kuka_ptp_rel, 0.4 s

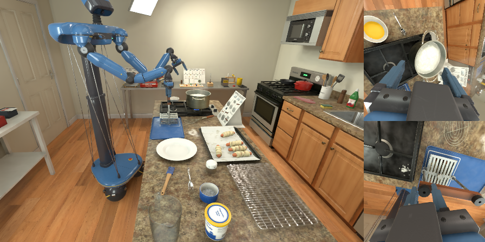R joints -31 48 60 0 -109 -17, 603 95 1138, 0 0 -100, 74 -67 0, 35. L joints 23 36 110 0 -114 69, 607 439 1292, 49 21 -85, 87 -3 50, 94. Torso joints 843. Base. Camera 1213 -1338 1601, -29 86 -42, 94 33 2

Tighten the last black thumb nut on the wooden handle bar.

R: PTP_REL {A1 -0.09, A2 0.10, A3 -0.14, A4 -0.05, A5 -0.12, A6 -46.78}
